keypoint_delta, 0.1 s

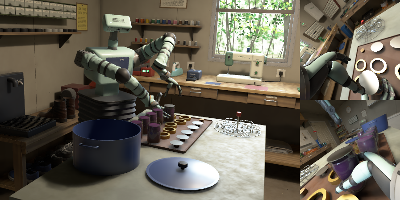R 147 527 1889, 89 34 -29, -31 0 -95, 71, tips 13 -6 105, 20 76 106, 5 79 105. L 158 403 1901, 0 100 -1, -93 0 -36, 81, tips 13 8 104, 20 -87 105, 5 -87 105. Base. Camera 571, 1 23 97, 100 -5 0

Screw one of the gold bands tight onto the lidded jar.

R501500500498501495501501503t500500500i500498500m500495500 L528516511516501475485501527t500502499i500498499m500498500 B500500500
